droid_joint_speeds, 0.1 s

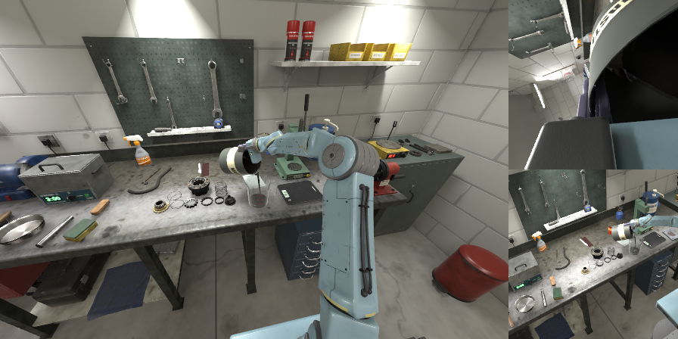R joints 26 39 39 82 53 32 -16, 751 101 296, 65 67 -36, -25 -26 -93, 3. Torso joints 524. Base. Camera 28 169 651, 82 -15 -55, -18 -98 0

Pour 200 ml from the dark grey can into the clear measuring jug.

[-0.01, 0.00, 0.00, -0.01, 0.00, -0.01, 0.01, 1.00, 0.000, 0.000, 0.000, 0.00]
